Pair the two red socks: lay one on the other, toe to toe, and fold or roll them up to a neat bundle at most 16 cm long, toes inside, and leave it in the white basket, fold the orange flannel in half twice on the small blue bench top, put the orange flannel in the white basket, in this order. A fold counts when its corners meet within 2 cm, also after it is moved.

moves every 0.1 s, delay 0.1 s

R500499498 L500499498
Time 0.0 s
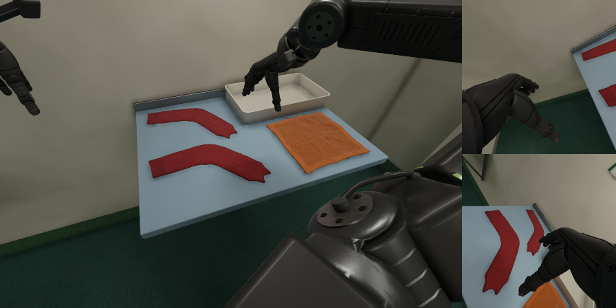C544 R516555359500600500431500573081t513490603i518589604m503590605r489590602l476588586e595512301 L413536327500600500569500427081t513510603i518411604m503410605r489410602l476412586e416493235 E457545

E510502
E535505
E569511
E602516
E622519
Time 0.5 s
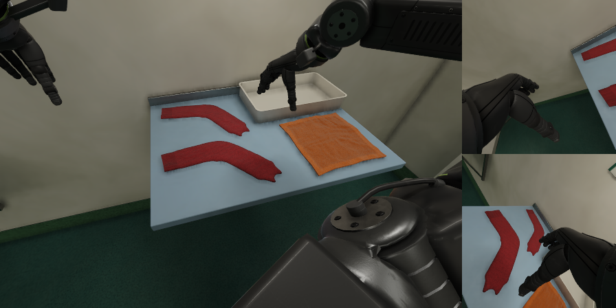C545 R530555357500600500439500580081t513490603i518589604m503590605r489590602l476588586e602512290 L424536336500600500560500420081t513510603i518411604m503410605r489410602l476412586e417493244 E463546

E625520
E609517
E577512
hold
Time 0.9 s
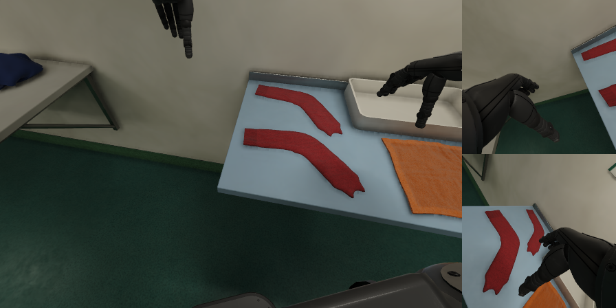C550 R586553328500600500485500599081t513490603i518589604m503590605r489590602l476588586e618510236 L483534360500600500515500401081t513510603i518411604m503410605r489410602l476412586e433492283 E491550

hold
hold
hold
hold
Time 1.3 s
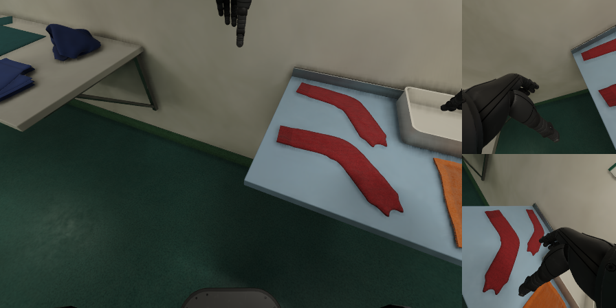C551 R599553315500600500499500600081t513490603i518589604m503590605r489590602l476588586e617510219 L502534362500600500500500400081t513510603i518411604m503410605r489410602l476412586e441491292 E500552

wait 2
R499498499 L499498499
R499493499e500494501 L499494499e501495501
R499486499e500487501 L499487499e501488501
R499479499e500479501 L499479499e501480501
R499472499e501475501 L499472498e501475500
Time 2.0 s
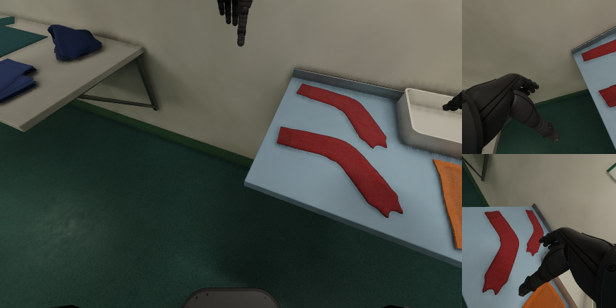C551 R599553315500600500500500600081t513490603i518589604m503590605r489590602l476588586e617511218 L503534362500600500500500400081t513510603i518411604m503410605r489410602l476412586e441492292 E500552

R499466499e501473501 L499466498e501472500
R499466499e501472501 L499466499e501471500
R499467499e500471501 L499467499e501471500
R499469499e500471501 L499470499e501472500
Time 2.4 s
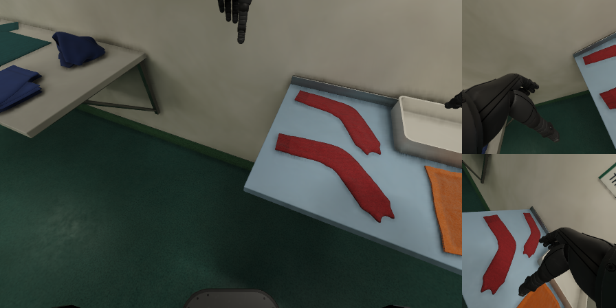C551 R599551315500600500500500600081t513490603i518589604m503590605r489590602l476588586e617511219 L503532362500600500500500400081t513510603i518411604m503410605r489410602l476412586e441492292 E500552

R499472499e500472501 L499472499e501473501
R499472498e500473501 L499472499e501473501
R499472498e501473501 L499472498e500473501
R499471499e501472501 L499471498e500472500
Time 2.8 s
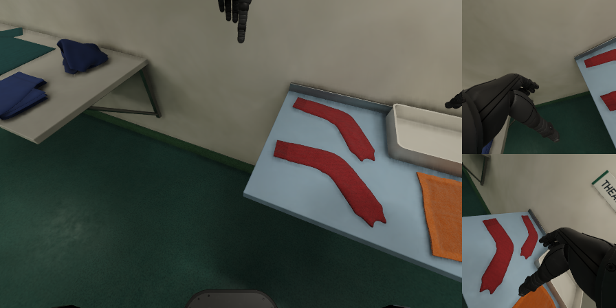C551 R599551315500600500500500600081t513490603i518589604m503590605r489590602l476588586e617511218 L503532362500600500500500400081t513510603i518411604m503410605r489410602l476412586e441492292 E500552

R499471499e500472501 L498471498e500472500
R498471499e500472501 L498472499e501473500
R498472499e500473501 L498473499e501474501
R498473499e501474501 L499473499e501474501
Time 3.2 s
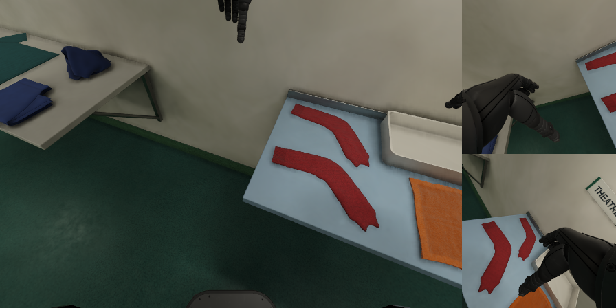C551 R599551315500600500500500600081t513490603i518589604m503590605r489590602l476588586e617511218 L503532362500600500500500400081t513510603i518411604m503410605r489410602l476412586e441492292 E500552

R499473499e501473501 L499472499e501473501
R499472498e501472501 L499472499e501472501
R499473498e500471500 L499473498e500472501
R499478498e500473501 L499478498e500474501
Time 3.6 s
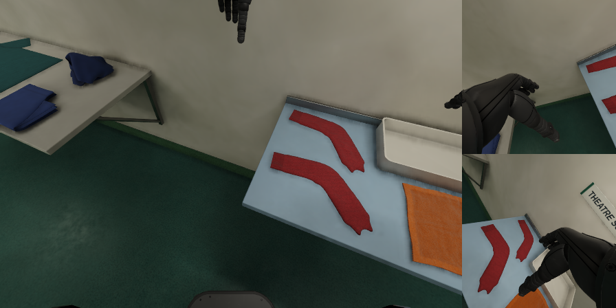C551 R599552315500600500500500600081t513490603i518589604m503590605r489590602l476588586e617511218 L503533362500600500500500400081t513510603i518411604m503410605r489410602l476412586e441492292 E500552

R499485499e501481501 L498485498e500481501
L498492499
R499496499
hold
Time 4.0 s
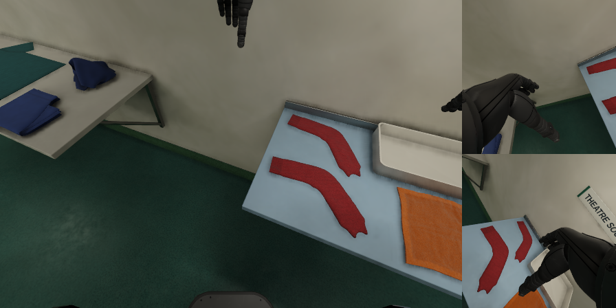C551 R599553315500600500499500600081t513490603i518589604m503590605r489590602l476588586e617510219 L503534362500600500500500400081t513510603i518411604m503410605r489410602l476412586e441491292 E500552

hold
hold
hold
B504496494
B512488483
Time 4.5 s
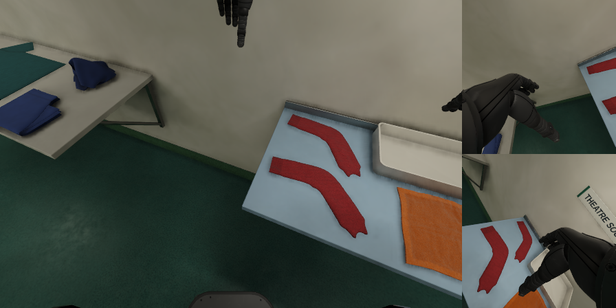C551 R599553315500600500500500600081t513490603i518589604m503590605r489590602l476588586e617510218 L503534362500600500500500400081t513510603i518411604m503410605r489410602l476412586e441491292 E500552

B522477469
B531468456
B538460446
B542455439
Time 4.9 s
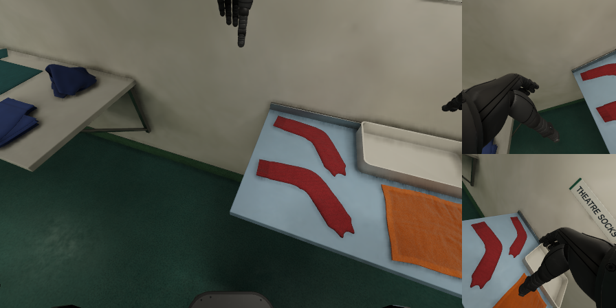C551 R600552315501600500500500600081t513490603i518589604m503590605r489590602l476588586e619510220 L503534362500600500500500400081t513510603i518411604m503410605r489410602l476412586e444491294 E500552

B544452436
B544451435
B542453437
B538458442
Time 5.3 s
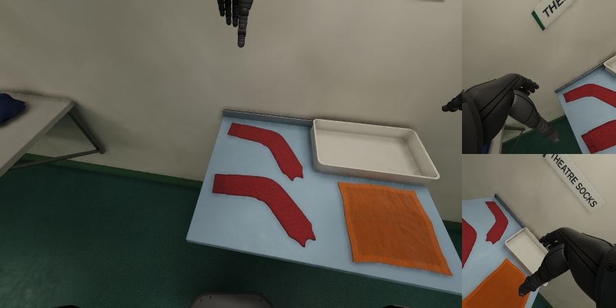C551 R600553315500600500500500600081t513490603i518589604m503590605r489590602l476588586e617510217 L503534362500600500500500400081t513510603i518411604m503410605r489410602l476412586e441491291 E500552

B533465451
B526473463
B517483476
B507493490
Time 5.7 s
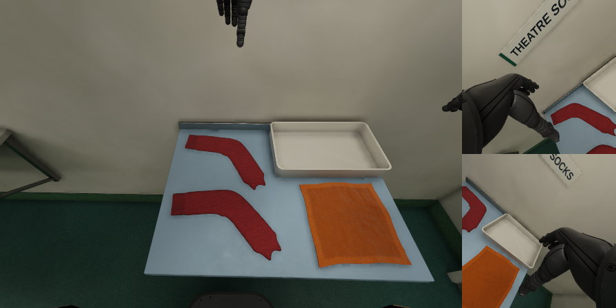C551 R599554314500600500499500600081t513490603i518589604m503590605r489590602l476588586e615510217 L502534361499600500500500400081t513510603i518411604m503410605r489410602l476412586e439491291 E500552

hold
hold
hold
hold
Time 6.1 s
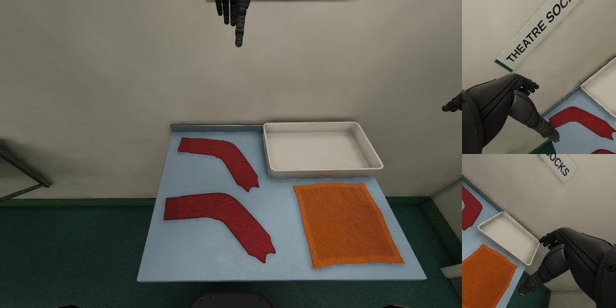C551 R599553314500600500500500600081t513490603i518589604m503590605r489590602l476588586e617510218 L502534361500600500500500400081t513510603i518411604m503410605r489410602l476412586e440491292 E500552

hold
hold
hold
hold
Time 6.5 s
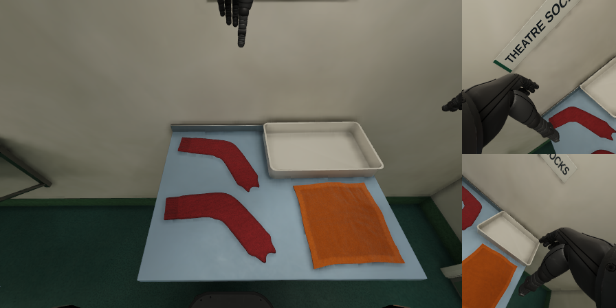C551 R599553315500600500500500600081t513490603i518589604m503590605r489590602l476588586e616510218 L503534362500600500500500400081t513510603i518411604m503410605r489410602l476412586e441491292 E500552

hold
hold
hold
hold
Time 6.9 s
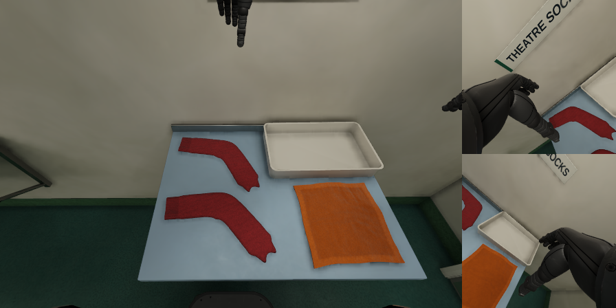C551 R599553315500600500500500600081t513490603i518589604m503590605r489590602l476588586e617510219 L503534362500600500500500400081t513510603i518411604m503410605r489410602l476412586e441491293 E500552

hold
R499501499
R501508502500501502500e506509506
R504520508500502504500e512520511
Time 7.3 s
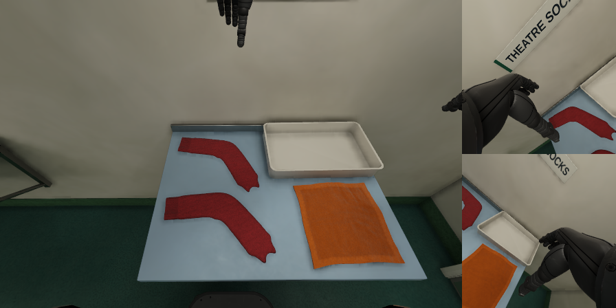C551 R599553315500600500500500600081t513490603i518589604m503590605r489590602l476588586e617510218 L503534362500600500500500400081t513510603i518411604m503410605r489410602l476412586e441491292 E500552

R506534515500503506500e519534519
R504549522499503507500e522543527
R497563529498502508500e523553538
R485576535497501508500e521563548
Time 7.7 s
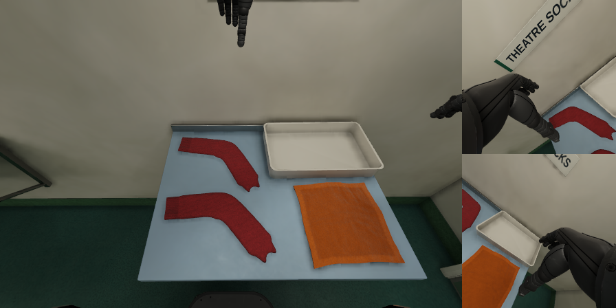C551 R601562319494600500502501600081t513490603i518589604m503590605r489590602l476588586e622519223 L503534362500600500500500400081t513510603i518411604m503410605r489410602l476412586e441491292 E500552

R469586539497499507500e517571557
R451592542497496505500
R431594542498492503500e496574574
R413591540499488500500e485570578
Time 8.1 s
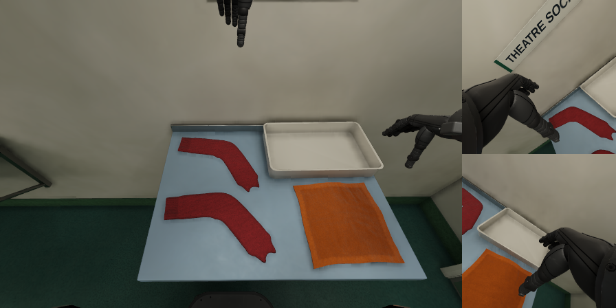C551 R594588331485599496502505600081t513490603i518589604m503590605r489590602l476588586e627540239 L502534362500600500500500400081t513510603i518411604m503410605r489410602l476412586e441491292 E500552

R398584534501485498500e472563582
R388572527503482496500e462555581
R385560519506480494500e454545577
R388547511508479493500e450535570
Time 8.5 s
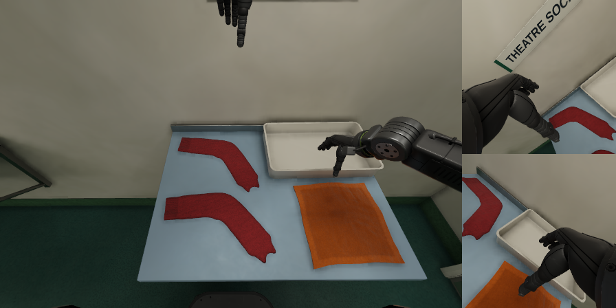C551 R565616343486599492487506599081t513490603i518589604m503590605r489590602l476588586e621561264 L502534362500600500500500400081t513510603i518411604m503410605r489410602l476412586e441491292 E500552

R397536504510479494500e450526560
R411526499510481495500e453518550
R427518495509483496500e460512538
R447512494508487497500e468507528
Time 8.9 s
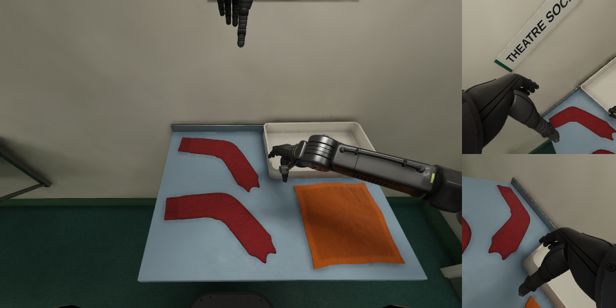C551 R533630346494600499466499594081t513490603i518589604m503590605r489590602l476588586e606570284 L503534361500600500500500400081t513510603i518411604m503410605r489410602l476412586e441491292 E500552

R466507495505492498500
R483503497503496499500
hold
hold
